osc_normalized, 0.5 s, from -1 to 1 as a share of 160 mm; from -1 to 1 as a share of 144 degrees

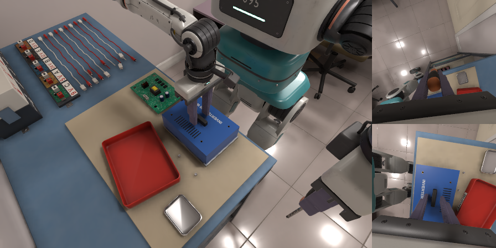R 346 27 104, 0 -1 -100, 100 0 0, 40. L 406 362 253, 0 0 -100, 98 -18 0, 29. Base. Camera 615 302 614, -35 -45 -82, -74 67 -5

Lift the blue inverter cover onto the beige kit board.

[-0.001, 0.000, -0.043, 0.000, 0.000, 0.000, 1.00, 0.000, 0.000, 0.000, 0.000, 0.000, 0.000, 1.00, 0.000, 0.000, 0.000]
